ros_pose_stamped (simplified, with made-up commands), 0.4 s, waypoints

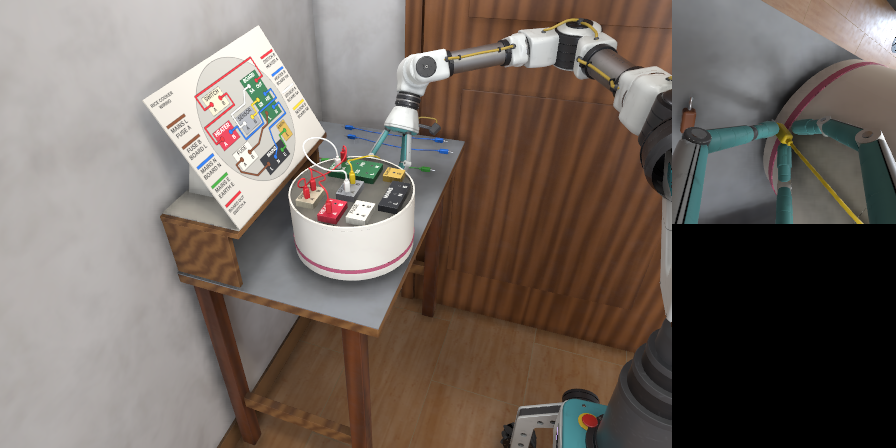R 634 -298 802, 10 55 -83, 22 80 56, 17, tips 0 -13 200, 14 8 200, -13 8 200. Base. Camera 351 764 1553, 29 -73 -61, -94 -32 -7
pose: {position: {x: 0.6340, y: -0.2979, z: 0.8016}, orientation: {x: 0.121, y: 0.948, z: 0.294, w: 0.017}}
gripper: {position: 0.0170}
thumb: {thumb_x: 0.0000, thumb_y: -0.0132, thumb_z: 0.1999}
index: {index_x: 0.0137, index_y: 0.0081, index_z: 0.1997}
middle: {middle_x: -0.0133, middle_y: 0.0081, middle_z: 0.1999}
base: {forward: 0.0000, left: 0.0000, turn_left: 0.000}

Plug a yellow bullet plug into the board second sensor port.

pose: {position: {x: 0.6345, y: -0.2954, z: 0.8011}, orientation: {x: 0.121, y: 0.948, z: 0.294, w: 0.018}}
gripper: {position: 0.0000}
thumb: {thumb_x: 0.0000, thumb_y: -0.0009, thumb_z: 0.1959}
index: {index_x: -0.0007, index_y: -0.0005, index_z: 0.1945}
middle: {middle_x: 0.0013, middle_y: -0.0006, middle_z: 0.1946}
